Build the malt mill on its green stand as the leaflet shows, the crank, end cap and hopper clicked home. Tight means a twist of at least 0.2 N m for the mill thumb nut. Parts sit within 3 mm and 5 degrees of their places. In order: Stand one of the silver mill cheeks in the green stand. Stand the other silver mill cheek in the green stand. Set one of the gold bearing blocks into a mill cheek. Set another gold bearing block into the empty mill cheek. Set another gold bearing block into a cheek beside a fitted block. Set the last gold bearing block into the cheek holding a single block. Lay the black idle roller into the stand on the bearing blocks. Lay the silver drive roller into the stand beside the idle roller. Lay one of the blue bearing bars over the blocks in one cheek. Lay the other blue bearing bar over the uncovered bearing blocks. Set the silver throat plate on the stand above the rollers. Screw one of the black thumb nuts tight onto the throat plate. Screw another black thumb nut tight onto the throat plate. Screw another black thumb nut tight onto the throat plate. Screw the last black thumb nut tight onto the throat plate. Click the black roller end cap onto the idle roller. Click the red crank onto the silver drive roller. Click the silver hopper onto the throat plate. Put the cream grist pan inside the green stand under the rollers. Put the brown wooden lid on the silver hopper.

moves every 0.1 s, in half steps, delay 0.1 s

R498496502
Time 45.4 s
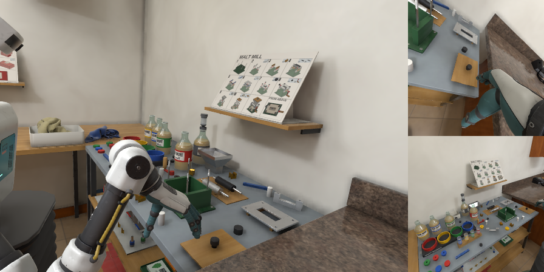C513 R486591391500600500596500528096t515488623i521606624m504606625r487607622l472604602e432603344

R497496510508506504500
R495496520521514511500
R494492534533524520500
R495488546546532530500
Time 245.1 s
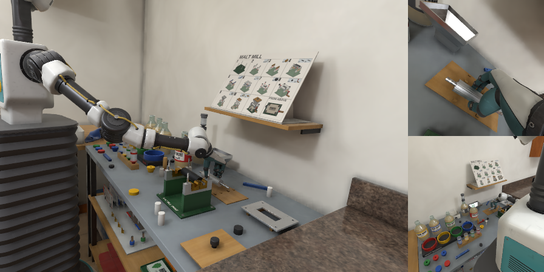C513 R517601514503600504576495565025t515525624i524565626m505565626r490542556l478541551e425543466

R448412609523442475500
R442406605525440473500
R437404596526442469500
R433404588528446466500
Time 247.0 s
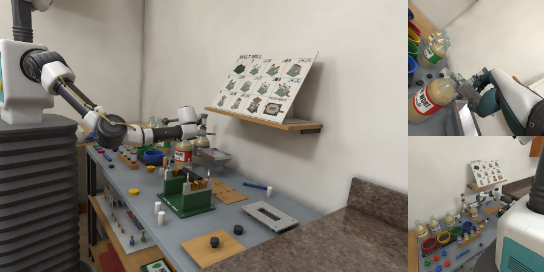C513 R492562557525580554492446584025t516524624i524564626m505564625r490542556l478542551e421549467

hold
hold
B500500497
B500501490
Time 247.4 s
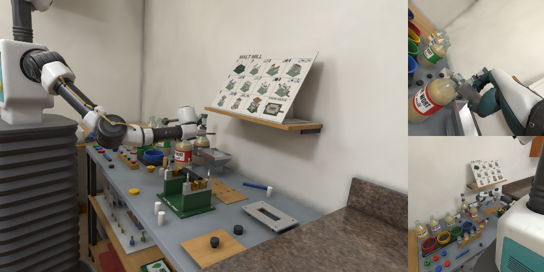C513 R492562556525580554492446584025t516524624i525563626m508564626r489543556l478542551e421549467

B500503478
R494492498 B500504466
B500505456
B499506447
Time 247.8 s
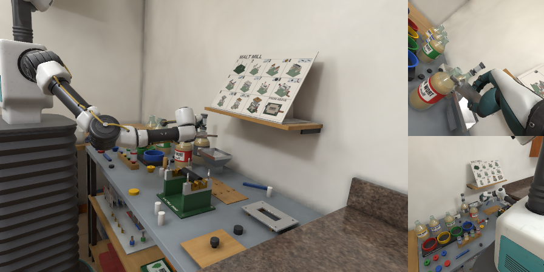C513 R494562541530580552500446584025t516524624i525563626m508564626r489543556l478542551e415549459

B499506437
B500507431
B500508426
B500508423
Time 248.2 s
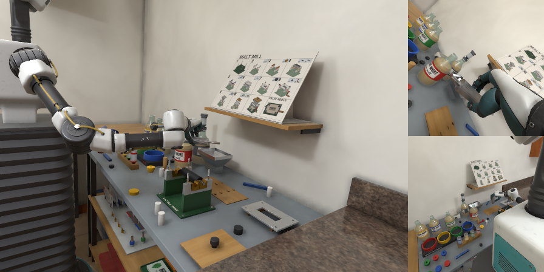C513 R493562508540580545517446582025t516524624i525563626m508564626r489543556l478542551e400549443

B500509421
B500509422
B499508423
B500507427
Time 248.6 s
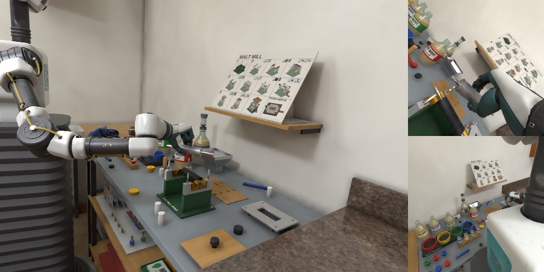C513 R484562471549580534536446576025t516524624i525563626m508564626r489543556l478542551e378549429

B500507434
B500507441
B499506449
B500504459
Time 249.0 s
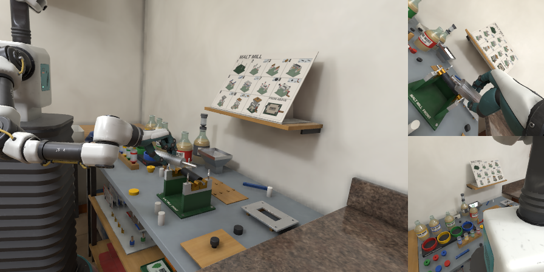C513 R473562446554580526547446569025t516524624i525563626m508564626r489543556l478542551e364549423

B500503470
B500502482
B500501493
hold
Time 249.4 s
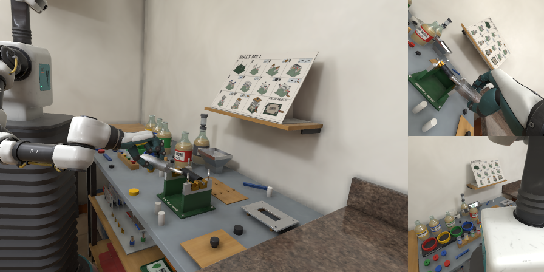C513 R466562435556580521553446565025t516524624i525563626m508564626r489543556l478542551e354549421

hold
hold
Rt503533488m498487494
hold
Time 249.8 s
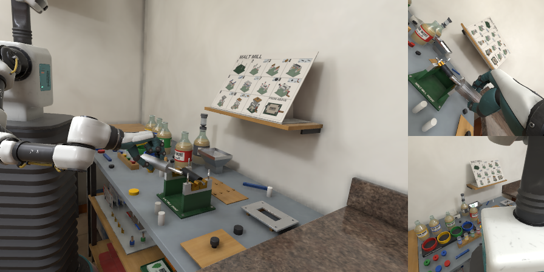C513 R467562435556580521553446565025t516524624i525563626m507564626r489543556l478542551e354549421

hold
R501464510502500496500
R511440525505498490500
R531448562517500473500
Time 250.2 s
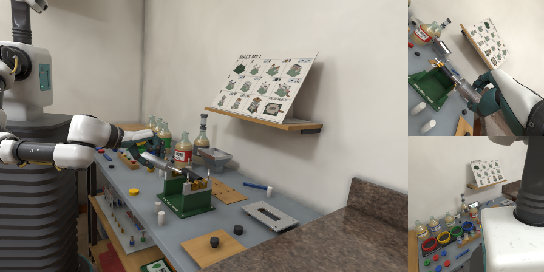C513 R467559436557579522552444565025t516524625i524563626m506564625r489543556l478542551e354549421

R550486599526502463500
R561524623530510460500
R561540625530518464500
R549560620527524475500
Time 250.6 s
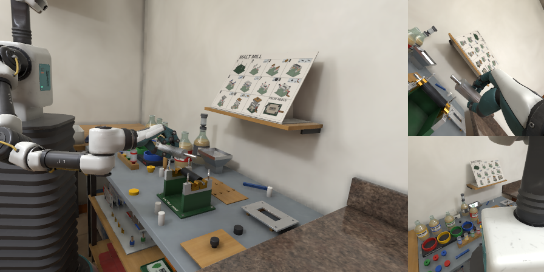C513 R480559458577556531537422549025t516523625i524563626m506564625r489543556l478542551e360562440

R536574610523526483500
R521584585514524495500
R509582558508518502500
R501566526502512504500t501534488
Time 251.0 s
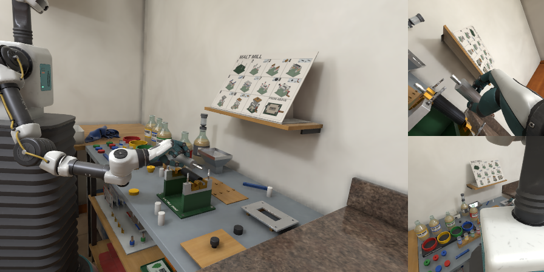C513 R487575475584548525539415534025t517523625i524563626m506564625r489543556l478542551e361571462

R497546510500506504500
R496520502
R496504502
hold
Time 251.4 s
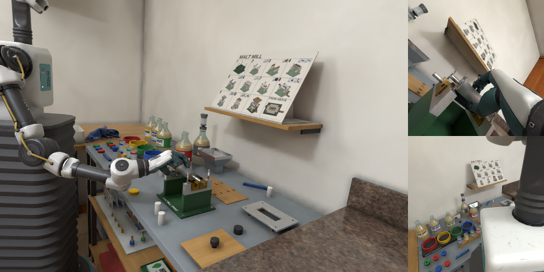C513 R487583476584550522542415533025t516523625i524563626m506564625r489543556l478542551e361571466

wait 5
R496492500
hold
hold
hold
hold
R498496500500500500500
R498498500t500534487m500488495
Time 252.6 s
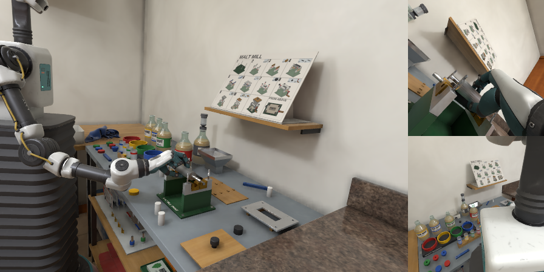C513 R487583476584550523542415533025t516523625i524563626m506564625r489543556l478542551e361571465

R496500500502500500500
R496500502
R496502502
R498502502
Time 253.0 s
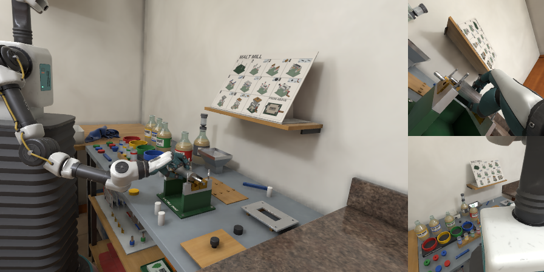C513 R487584476583550523542415532025t514523624i524562626m507564625r489543556l478542551e361571466

R496502502
R496504502t504535487i497485494
R496506502
R496506502
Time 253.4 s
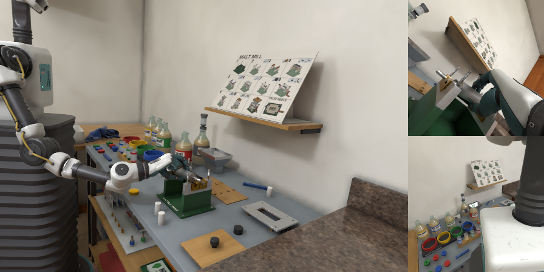C513 R487586476584550523542415532025t513523624i524562625m507565625r489543556l478542551e361571466

R496506500
R498492500t507534487
R498492500
hold
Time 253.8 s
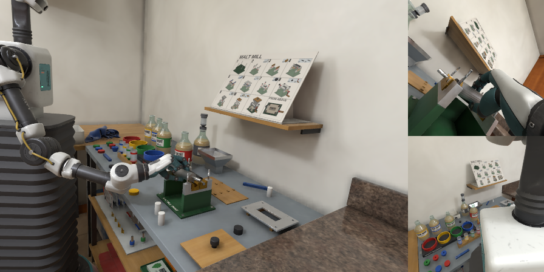C513 R487586476584550523542415532025t513524624i524563626m507566625r489543556l478542551e362571466

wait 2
Rt508533488i497483494m498485494
R498492502
R498486502
R496482502
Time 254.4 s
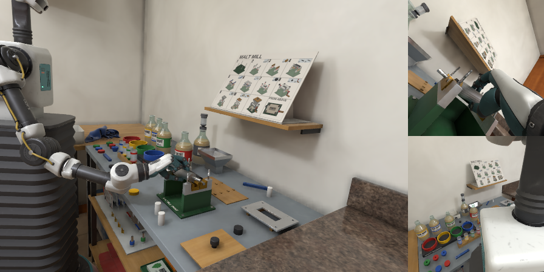C513 R487586476584550523542415532025t513524624i524563626m507566625r489543556l478542551e361571466

R496480502
R496480502
R496484500500500500500
R496488500
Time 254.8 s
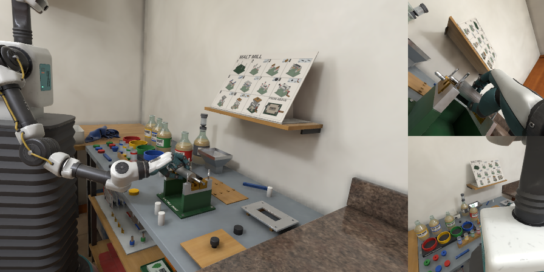C513 R487583476583550523542415532025t517523624i524563626m506564625r489543556l478542551e361571466

Rm500489495
hold
hold
R498490504498496498500
